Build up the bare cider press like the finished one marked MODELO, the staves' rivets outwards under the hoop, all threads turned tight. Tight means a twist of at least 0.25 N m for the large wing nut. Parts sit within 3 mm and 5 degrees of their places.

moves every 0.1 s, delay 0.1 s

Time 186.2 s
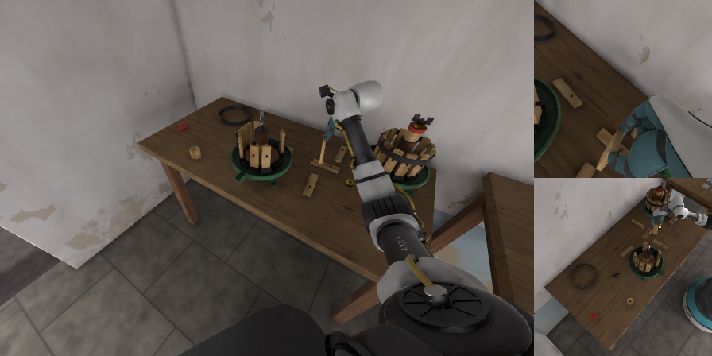C547 R560607406478598501527505596016t516525624i515567626m506545564r490542556l478542551e571597310 E474543

R459488498504502502500
R446485499504502503500
R437482500504502505500
R439483501504502506500
R450488501504502506500
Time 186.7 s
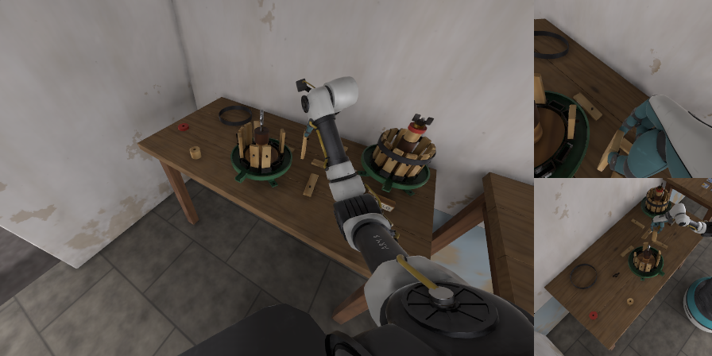C547 R536600406472596508529500596016t516525624i515567626m506545564r490542556l478542551e553601314 E474543

R464495501503502505500
R480500501
R491503500
R498502499
hold
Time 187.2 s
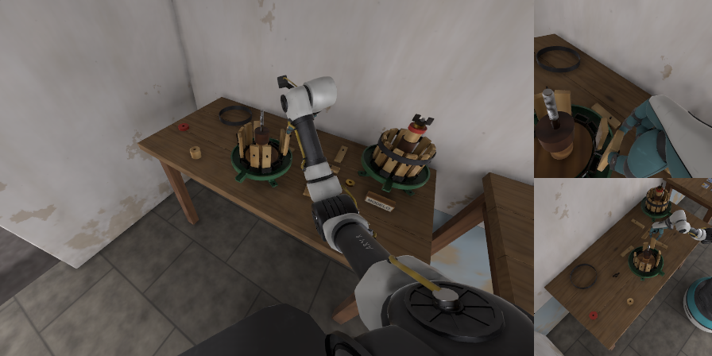C547 R526601407468594511531499595016t516525624i515567626m506545564r490542556l478542551e545603314 E474543

Rt500512497m500500499r500501499
hold
hold
R497500499
R494501500501500499500
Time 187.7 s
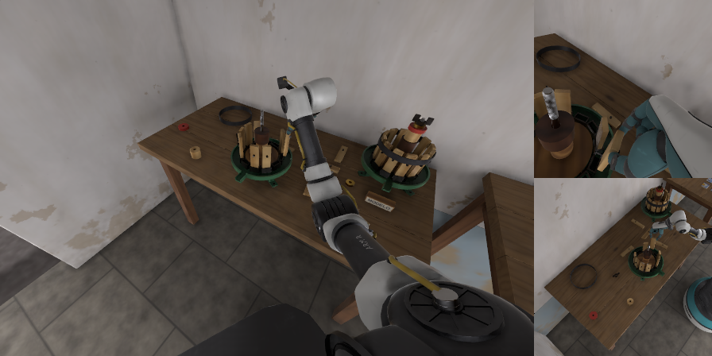C547 R526601407468594511531499595016t515525624i515567626m506545563r490543556l478542551e544603314 E474543

R490503500501500498500
R489503501
R490505500500500498500
R493506500
R496508499
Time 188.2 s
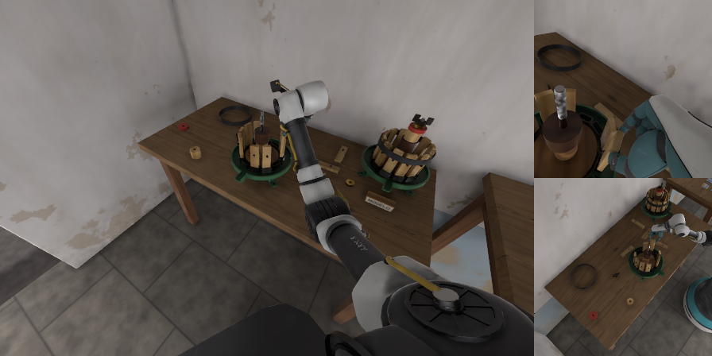C547 R522604408471595512531498595016t515525624i515567626m506545563r490543556l478542551e540604313 E474543

R499508499
R500507499
R500505499
hold
hold
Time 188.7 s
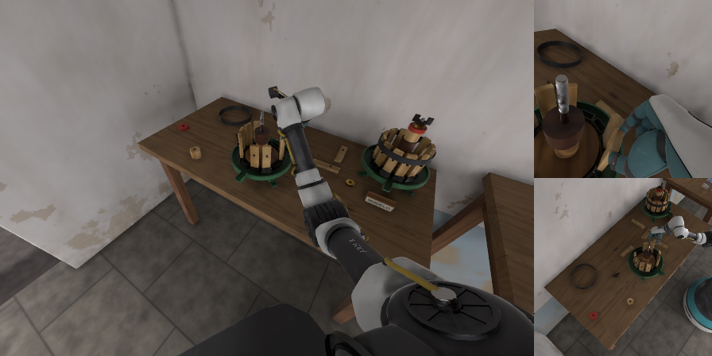C547 R522608408471595511531498595016t515525624i515567626m506545563r490543556l478542551e540606312 E474543

R499498498
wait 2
R500500499
R500502499
R500506499
R500508498
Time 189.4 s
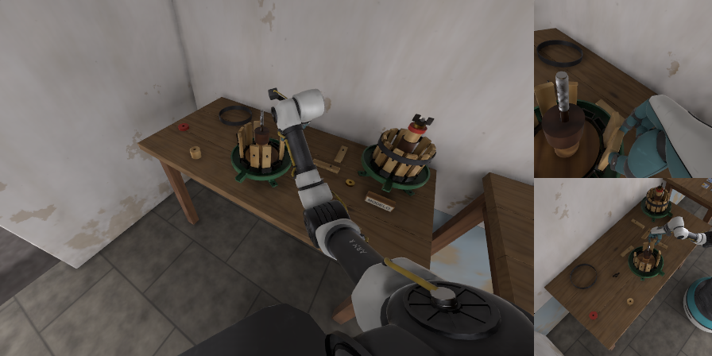C547 R522609408471595512531498595016t515525624i515567626m506545563r490543556l478542551e540606311 E474543

R499508498
R499506498
R499502499
hold
hold
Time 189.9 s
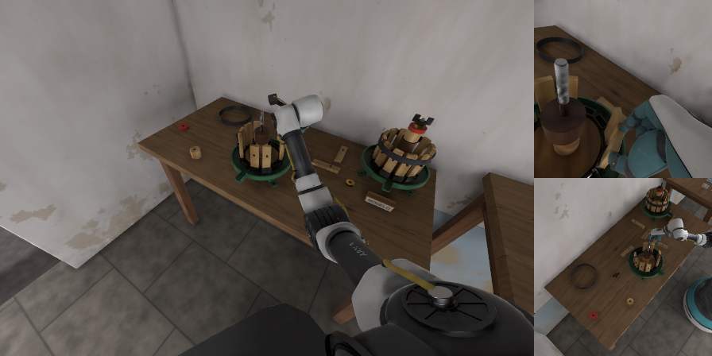C547 R522612408471595512531498595016t515525624i515567626m506545563r490543556l478542551e540608310 E474543

hold
Rt501506499i500494499
Rt499500500i500499500
Rt500498500i500502500
Rt500496500i501504500
Rt500496500
Rt500498500i500504500m500500501r500500501
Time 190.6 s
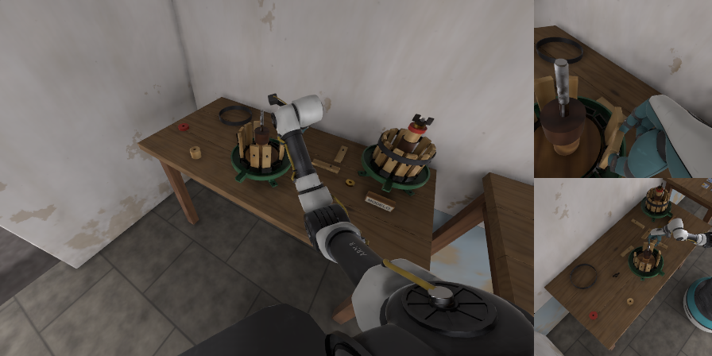C547 R522612408471595512531498595021t515522624i516570626m506545563r490543556l478542551e540608310 E474543

Rt501500500l500500501
hold
R500495498t500501500
R500489498
R504483497500501499500m500499501r500499501l500499501
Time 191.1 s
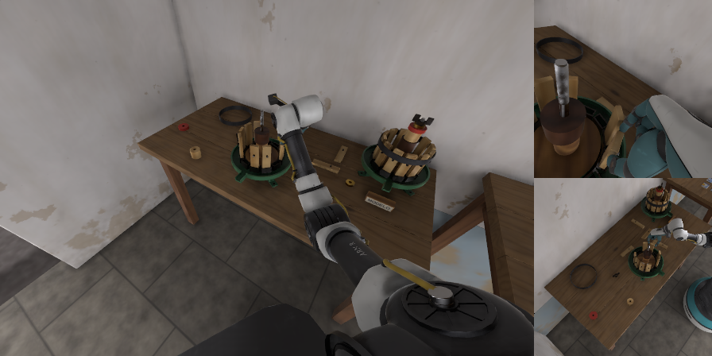C547 R522612408471595512531498595023t515521624i515573626m506545564r490543557l478542552e540607311 E474543

R510480495499502498500m500499505r500500503l501498503
R520487493497504497500m500499507r500501504l500500503
R531499492496505496500m500500506r500499505l501499504
R543514494496505494500m500500505r500499503l501499504
R552525499497505493500m500500504r500500502
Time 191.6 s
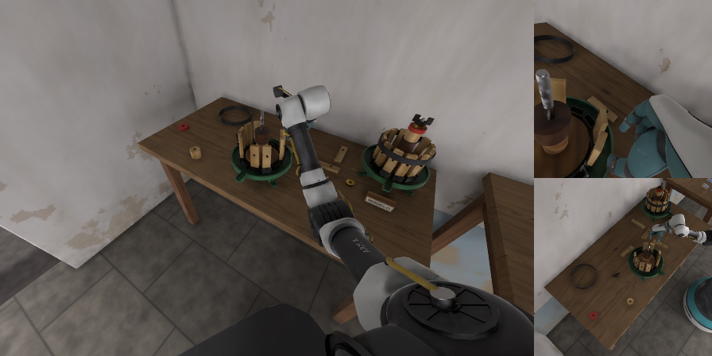C547 R531608406476597510536500593022t515521624i515573626m506544571r490542562l478540556e547606311 E474543

R557532504498505492500r500500502l500499502
R559536508499505492500
R560536510499505492500l500500501
R561535510498506492500r500499501
R560532509497506492500
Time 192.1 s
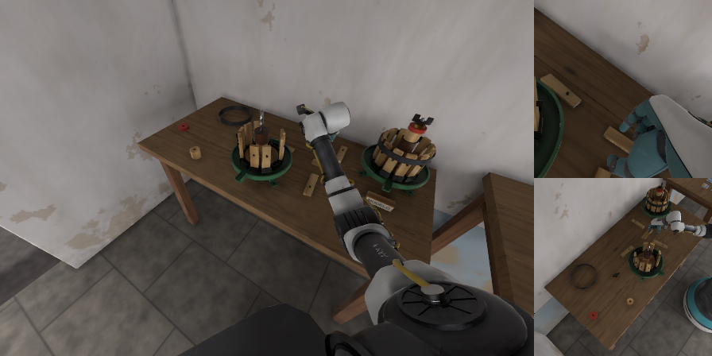C547 R559624409488599507543498590022t515521624i515573626m506543574r490541564l478539559e562606308 E474543

R558531505495506492500r500499501
R551526502495506492500r500499501
R539518500497505494500
R523510499498503496500
hold
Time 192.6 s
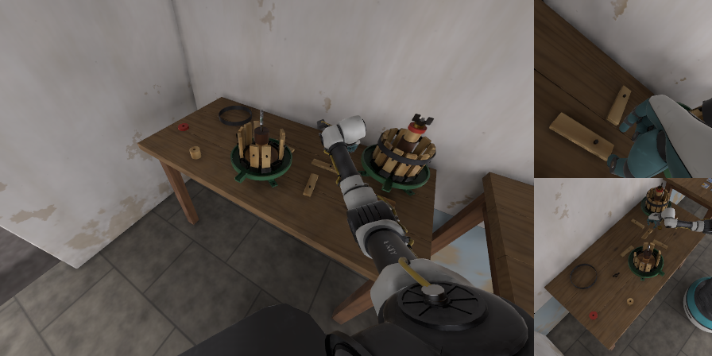C547 R582637411499600501551500586022t515521624i515573626m506543574r490540566l478539559e565603309 E474543

R502499498
hold
hold
hold
R499504499t500496500i500503499
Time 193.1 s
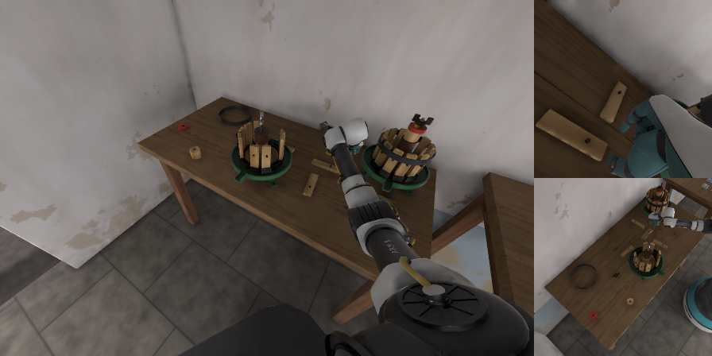C547 R584638411501600500552500586022t515521624i515573626m506543574r490540566l478539559e565602310 E474543

R499512499
R498523499500499501500
R499529498
R499530498
R500525498501499500500
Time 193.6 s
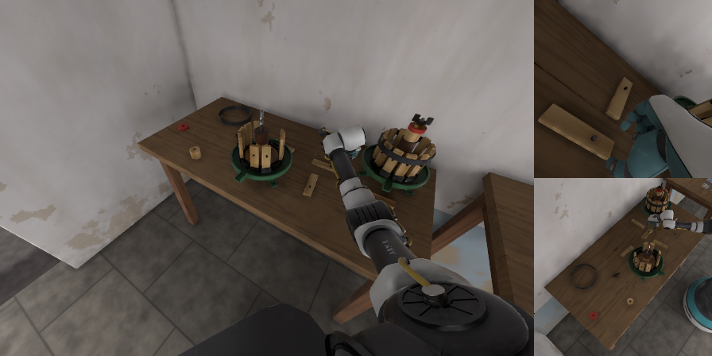C547 R584646411500600500551500586027t515518624i515576625m506543574r490540566l478539559e564603309 E474543

R499516499
R499509498
hold
R500499498
hold
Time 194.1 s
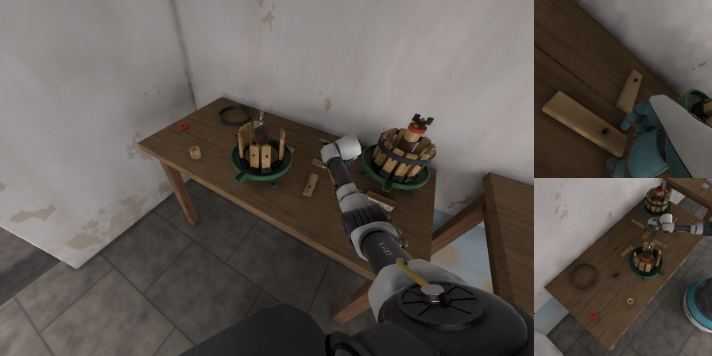C547 R584654411500600501550500587028t515517624i515576625m506543574r490540566l478539559e562605309 E474543

hold
hold
Rt500506500i500496500
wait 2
Rt500504500i500497500
Rt500504500i500497500
hold
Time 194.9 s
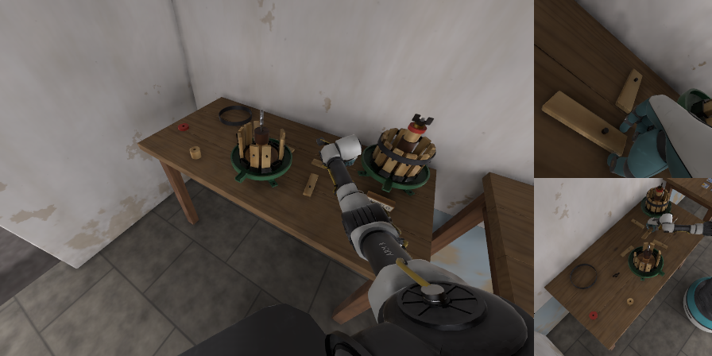C547 R584654411500600500550500587020t515523624i515572625m506543574r490540566l478539559e562605309 E474543

Rt500504500i500497500
Rt500504500i500497500
Rt500501499i500501500
Rt500502499i500499500m500500499r500500499l501500499
Rt500503499i500498499m500500498r500501498l501500498
Ri500497500m500500497
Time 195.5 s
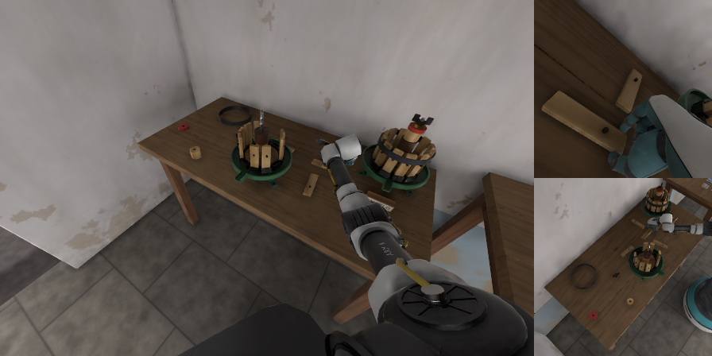C547 R584654411500600500550500587017t515525624i515570625m507543573r490540565l479539558e562605309 E474543

Rr500501498l500500498
hold
Rm500500499
Rr500500499
R499494499
R497487500499500499500
R494474502
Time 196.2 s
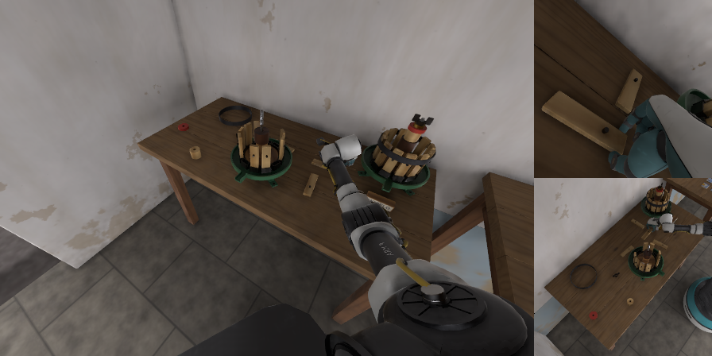C547 R584654411500600500550500587016t515526624i515570625m507543570r490541563l479539557e562604309 E474543

R489461505499500498500
R484452507499500497500
R478448510498500496500
R474450512497500496500
R471453515498500497500
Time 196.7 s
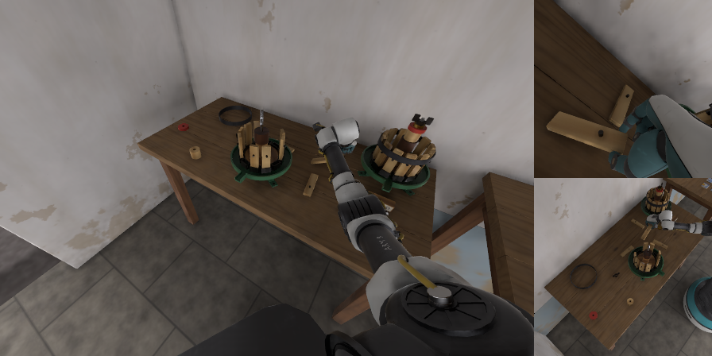C547 R578635415504600498550500586016t515526624i515570625m507543570r490541562l479539557e556598316 E474543

R473463514498500497500
R479473510
R486483505
R494491501
hold
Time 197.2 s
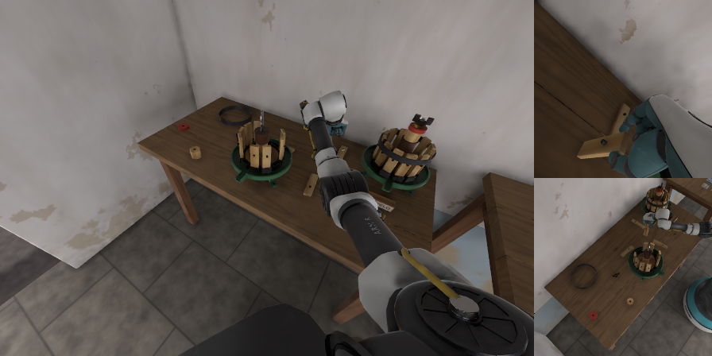C547 R568622420507600496550500587016t515526624i515570625m507543570r490541562l479539557e547589322 E474543

R500498499
hold
hold
R493492502501498500500t500504500i500496499
R486484506503495501500t500508499i501491498m500500498r500500499l500501499
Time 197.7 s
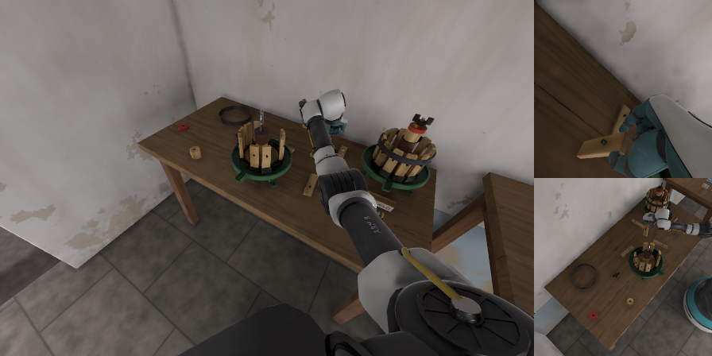C547 R568622421507600496550500587016t515526624i515570625m507543570r490541562l479539557e546589322 E474543

R473472512505491502500t500511498i501489497m500500497r500500497l501501498
R463463515507488503500t501511497m500500497l501501498
R454454518508485503500t501512497i501489497m500500497r500500497l500501498
R450452516508484503500m500500497r500501497l500500498
R448451513508484502500m500500497l500500498
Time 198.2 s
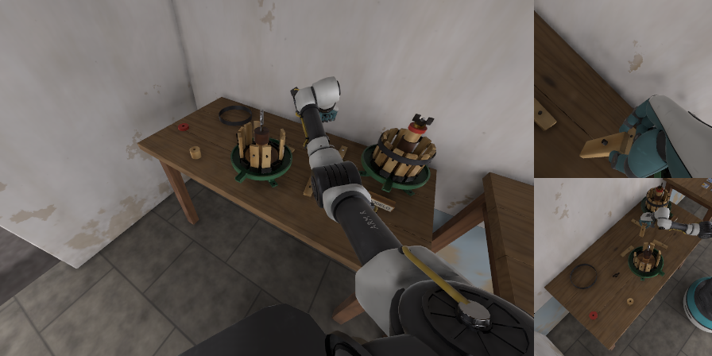C547 R555610427504600504537494593015t515527624i515569625m507544567r490541560l479541554e541584324 E474543

R448453508508485502500
R445453504507484501500m500501498r499501498l500501498
R444454499506484501500
R443457494505484500500
R443461490504485499500
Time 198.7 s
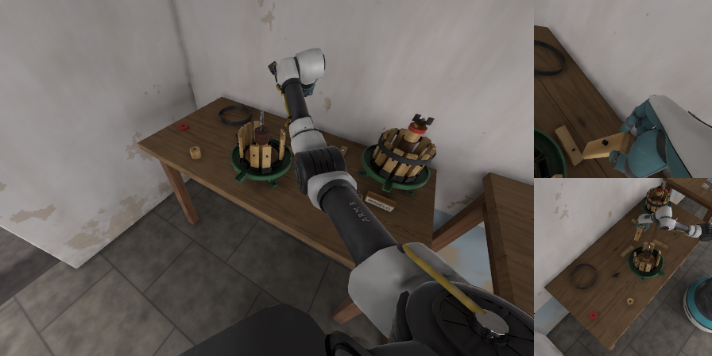C547 R527586432499599517510483598015t515527624i515569625m507545563r490542556l478541551e528574327 E474543

R444466486502485498500
R445470482501486498500
R447476477500486498500
R448481472499486497500
R448487466497485496500
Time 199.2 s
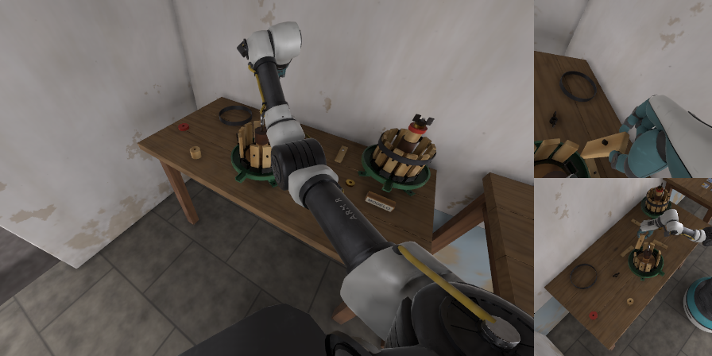C547 R502573425498598519486481597015t515527624i515569625m507545563r490542556l478542551e516571324 E474543

R448494461496484495500
R452505457495483494500
R457514455494482493500
R468524457493482492500
R480532463494483491500
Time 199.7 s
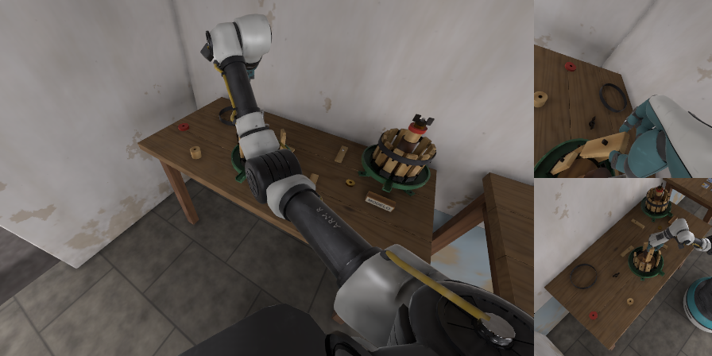C547 R481573409502599513462489592015t515527624i515569625m507545563r490542556l478542551e506575319 E474543

R495540472497485491500
R505542482500486492500
R514539493503488493500
R517533501505490494500
R516526504505493496500
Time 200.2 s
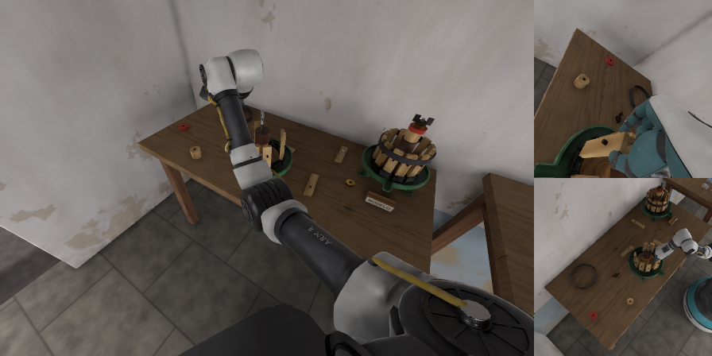C547 R479591398513599512440498580015t515527624i515569625m507545563r490542556l478542551e505590313 E474543

R511518504503495498500
R507512502502498499500
R503508500501499499500
hold
hold
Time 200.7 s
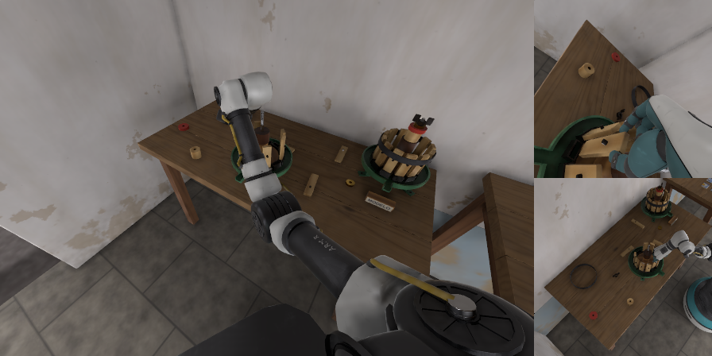C547 R484601400516597518434497575015t515527624i515569625m507545563r490542556l478542551e510597310 E474543

hold
R500500499499500501500
R500502499497500501500
R500503500496500502500t500511498i502489498r500501500
R499503500495500502500
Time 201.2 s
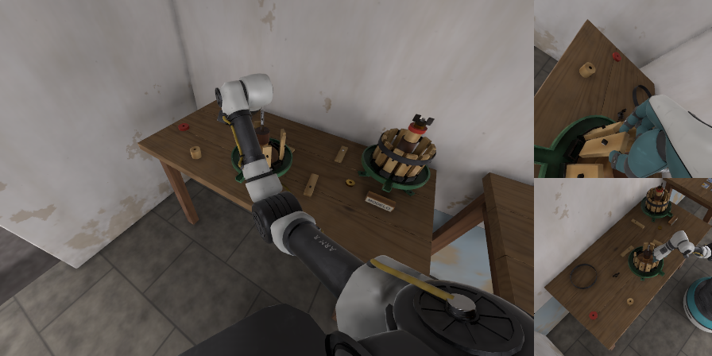C547 R484602400515598516434498575015t515527624i515569625m507545563r490542556l478542551e510597311 E474543

R499504499
R499504499
R500505498
R500504498
R500505498
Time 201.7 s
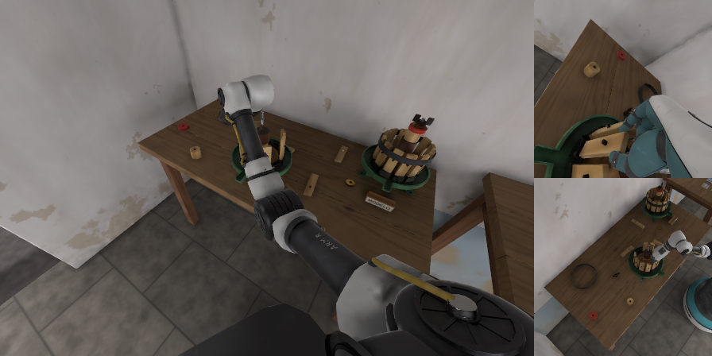C547 R484605400513598512434500575015t514527625i515569625m507545563r490543556l478542551e511597311 E474543

R499504499
R499504499
R499504498
hold
hold
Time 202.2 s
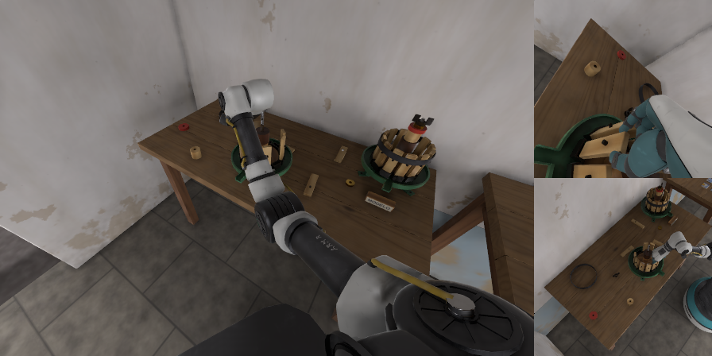C547 R484606400513598512434500575015t514527625i515569625m507545563r490543556l478542551e511598311 E474543

R500503499499499500500
hold
hold
hold
R500501498t502511497
R500499498
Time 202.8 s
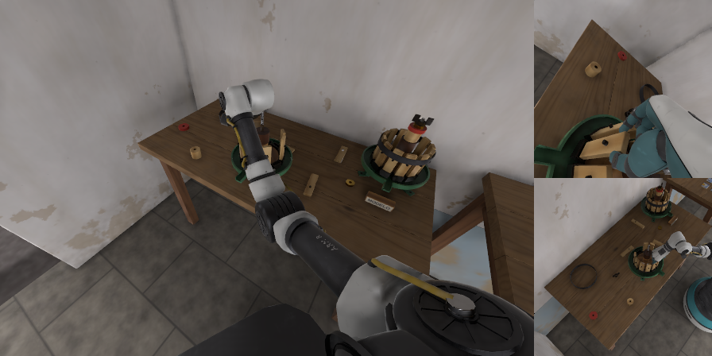C547 R484607400513598512433500574015t514527624i515569625m507545563r490543556l478542551e512597312 E474543

R500495498
R500492499
R500490499
R500490498
hold
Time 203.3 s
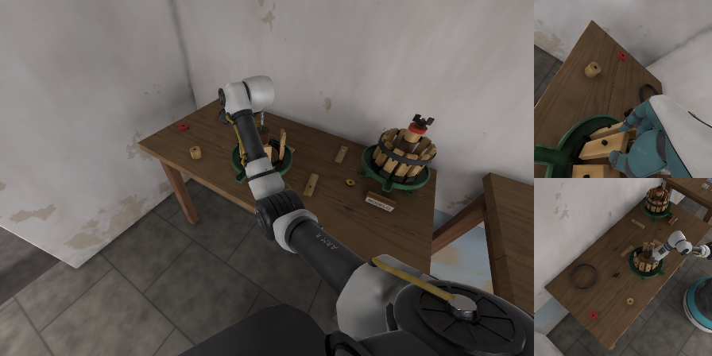C547 R484604400513598511433500574015t515527624i515569625m507545563r490543556l478542551e511596312 E474543

hold
hold
R500499499501501501500
R500499499501502502500
R501501499501502502500
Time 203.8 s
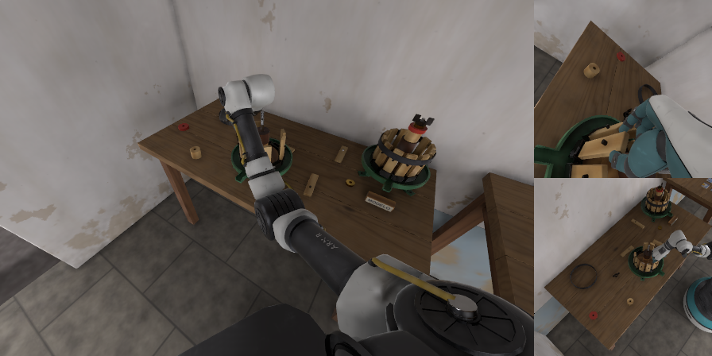C547 R484604400512599512434499575015t515527624i515569625m507545563r490543556l478542551e512597312 E474543

R500502499
R500504499
R499504498
R500504498
R500504498
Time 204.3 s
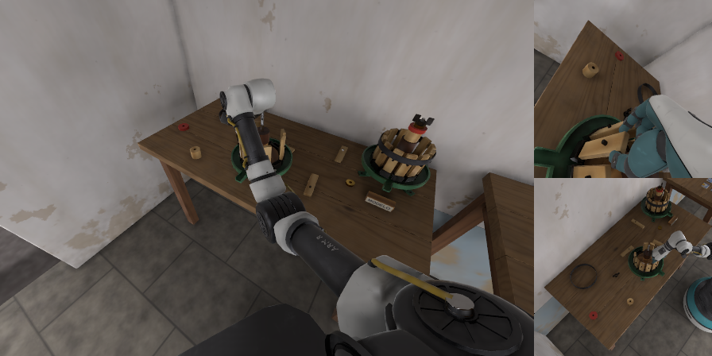C547 R484606400511599512435498576015t515527624i515569625m507545563r490543556l478542551e512598311 E474543

R500503499
R499502499
hold
hold
hold
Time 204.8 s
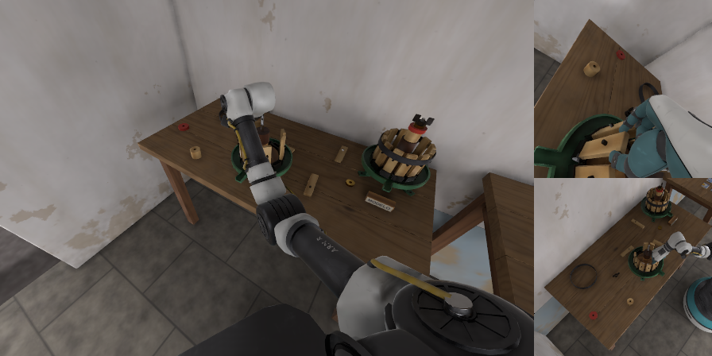C547 R484608400511599512434498576015t515527624i515569625m507545563r490543556l478542551e512599310 E474543

R500500498501500501500
R500503498
R500507498
R500508498
R500507498
R500505499
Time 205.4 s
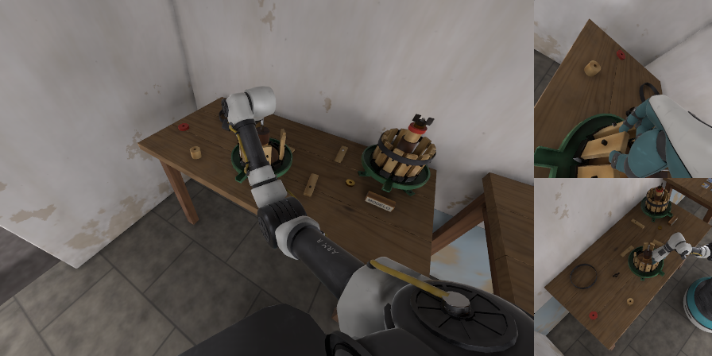C547 R484611400510599513435497576015t515527624i515569625m507545563r490543556l478542551e513601309 E474543

hold
hold
hold
Rt502508498i501491498
R499498498t500503499i500497499
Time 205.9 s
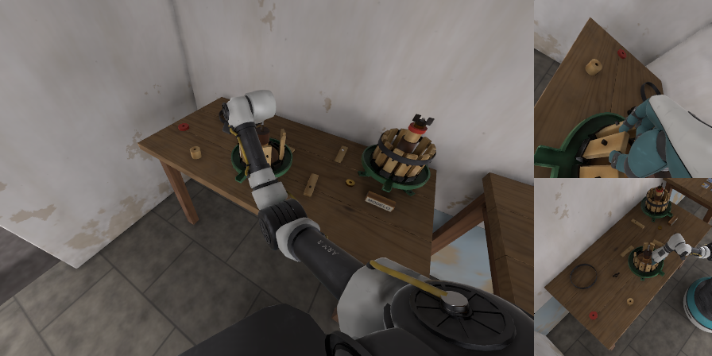C547 R484612400510599513435497576015t515527624i515569625m507545563r490543556l478542551e513602309 E474543

Rt500499500i500501500
Rt499497500i500503500
Rt499497500i500504500
Rt500497500
hold
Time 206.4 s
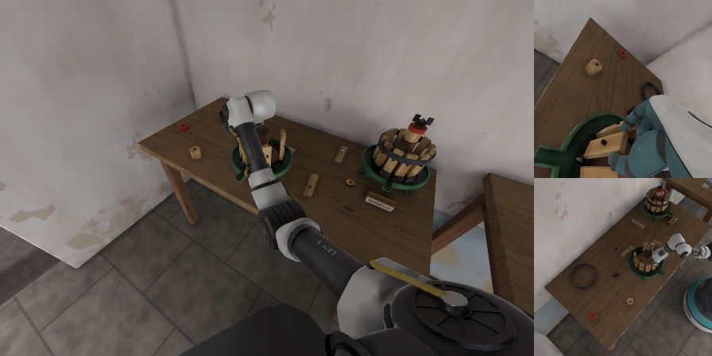C547 R484612400510599513435497576020t515523624i515572625m507545563r490543556l478542551e513602309 E474543

Rt500499500
hold
R500492498
R501484497500499500500
R506475494499497500500t500499500i500499500m500500501
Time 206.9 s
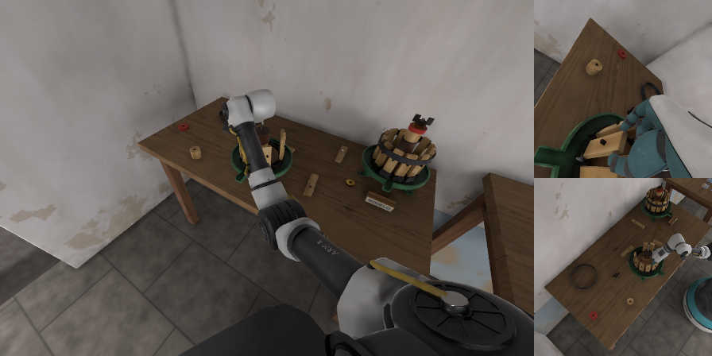C547 R484610399510599513434497575022t515522624i515574625m507545563r490543556l478542551e513601309 E474543

R514470489498494499500t500498500m500499505r500498503l500500503
R528470483497491499500m500498507r500497504l500499503
R541475479496487499500t500499500m500499507r500498506l501498506
R555484479496485500500m500500506l500499503
R563492482497484501500l500500503
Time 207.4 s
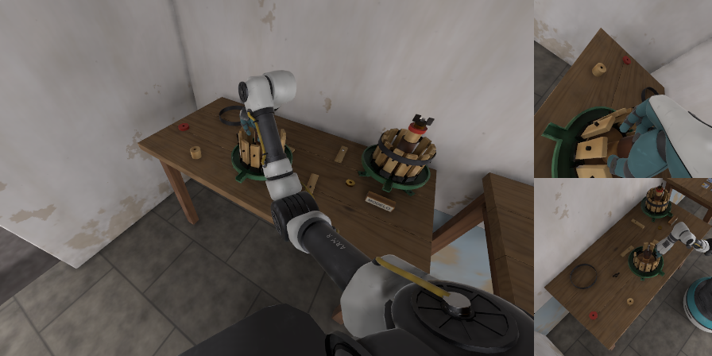C547 R499599393509599510423501564022t515521624i515573625m507543571r490540562l478540556e526600314 E474543

R568503486497486502500r500500502l500500502
R567513490496487503500m500500501r500500502
R564525494494489504500r500500502
R561534496494491504500r500500502l501500501
R555543498495494504500
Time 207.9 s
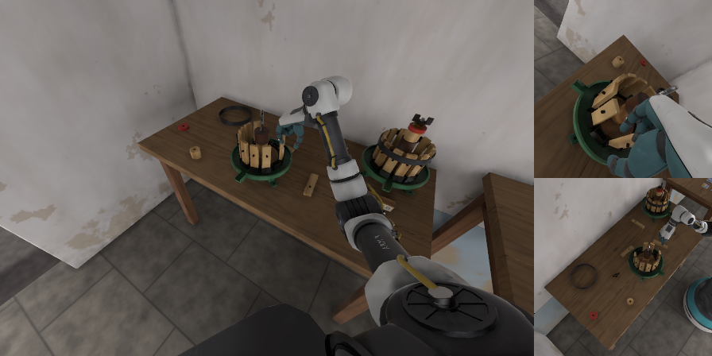C547 R529607388503600505412501547022t515521624i515573625m507543574r490540565l478540558e565600311 E474543

R551548500496495504500
R545551500497496503500l500499501
R539550500498496501500
R529541499499497500500
R519528499
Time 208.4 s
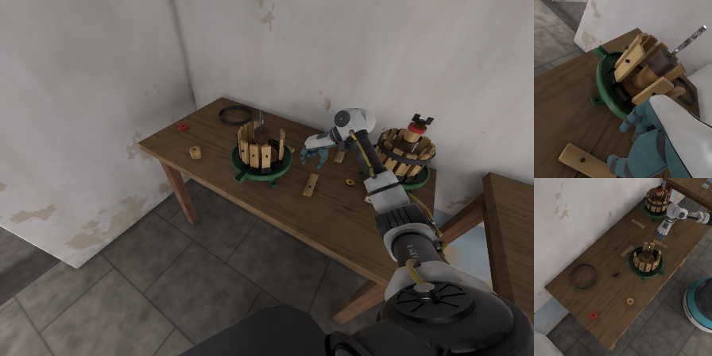C547 R549631388499600500409499541022t515521624i515573625m507543574r490540566l478539560e581599304 E474543

R509513498
hold
hold
hold
R500498499
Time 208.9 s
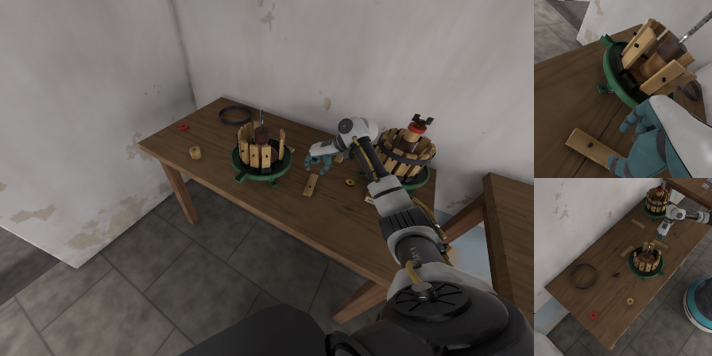C547 R552635388499600500409499540022t515521624i515573625m507543574r490540566l478539560e582599303 E474543

hold
R499499497t500496500i500504500
R496502492
R494507486i500503500
R490516479500499499500
R489524474
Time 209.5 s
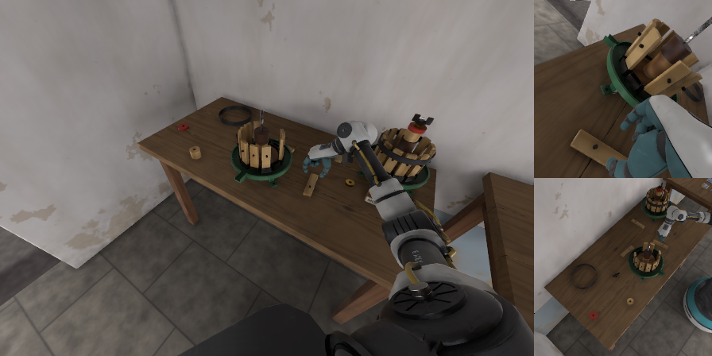C547 R550638384500600500408500540028t515517624i515576625m507543574r490540566l478539560e584601299 E474543

R489531475
R492532481
R494528490
R497522495
R499514498
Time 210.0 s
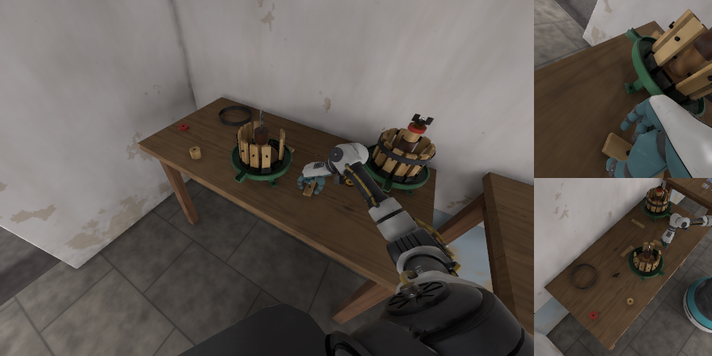C547 R546652377500600500408500540028t515517624i515576625m507543574r490540566l478539560e585607292 E474543

R500508499
hold
hold
hold
Rt500506500i500496500
hold
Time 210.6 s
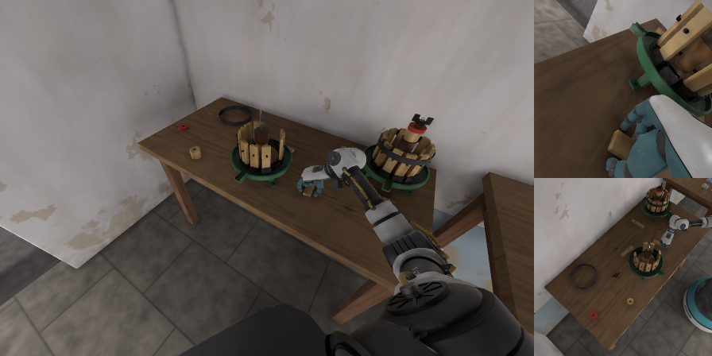C547 R547654377500600500408500540026t515518624i515576625m507543574r490540566l478539560e584608292 E474543

Ri500496500
Rt500504500i500496500
Rt500504500i500496500
Ri500496500
Rt500504500i500496500
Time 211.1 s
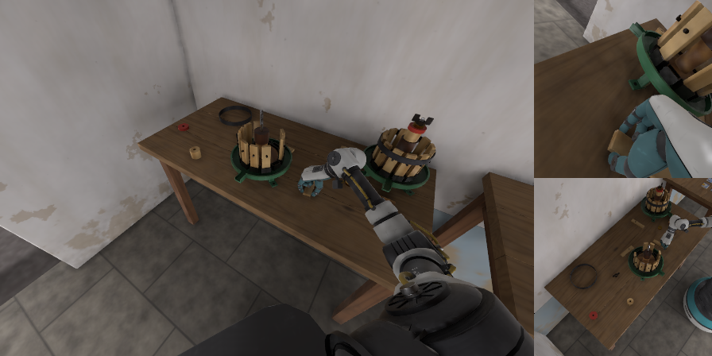C547 R547654377500600500408500540016t515525625i515570626m507543574r490540566l478539560e584608292 E474543

Rt500502500i500498500
Rm500500499r500500498l500501498
Rt500504499i500496499m500500498
Rr500500498l501501498
Rm500500498r500500498
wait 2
R500493499
R500486501
R502472505500501500500
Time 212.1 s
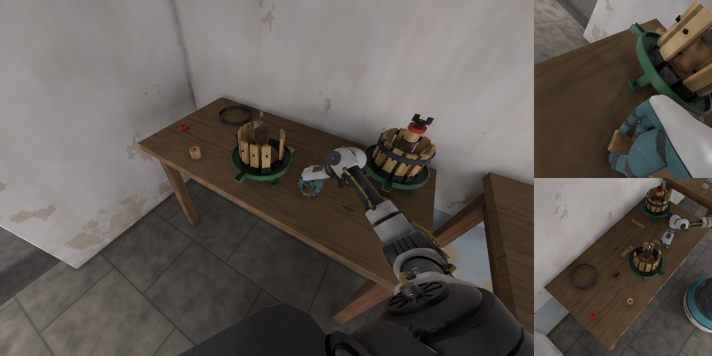C547 R547653377500600500408500540016t515526624i515569625m507543571r490540563l479540557e584608292 E474543

R504460510
R507450516
R509448521
R511451525
R512456528
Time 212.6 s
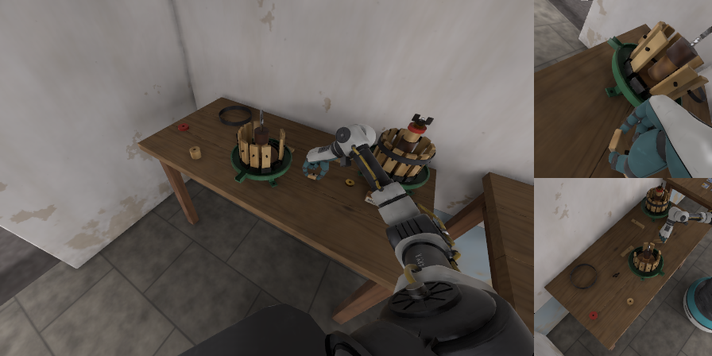C547 R550634384500600500409500541016t515526624i515569625m507543571r490540563l479540557e585601298 E474543

R511465525
R508475519
R505485510
hold
hold
